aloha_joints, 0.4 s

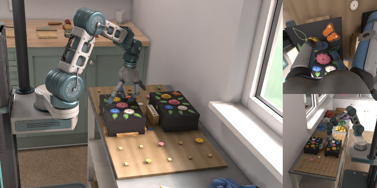R joints 72 -104 20 107 -3 54 89, 420 49 119, -2 2 -100, 58 -81 -3, 22, tips 0 -21 157, 124 0 138, 0 19 156, -124 0 138. Torso joints 536. Base. Camera 46 -1431 837, 26 87 -42, 96 -25 7
[1.259, -1.816, 0.343, 1.865, -0.053, 0.939, 1.547, 0.13, 0.000, -0.021, 0.157, 0.124, 0.000, 0.138, 0.000, 0.019, 0.156, -0.124, 0.000, 0.138, 0.536, 0.000, 0.000, 0.000]

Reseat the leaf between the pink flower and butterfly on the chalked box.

[1.241, -1.811, 0.329, 1.849, -0.054, 0.969, 1.543, 0.17, 0.000, -0.022, 0.157, 0.124, 0.000, 0.138, 0.000, 0.026, 0.159, -0.124, 0.000, 0.138, 0.535, 0.000, 0.000, 0.000]
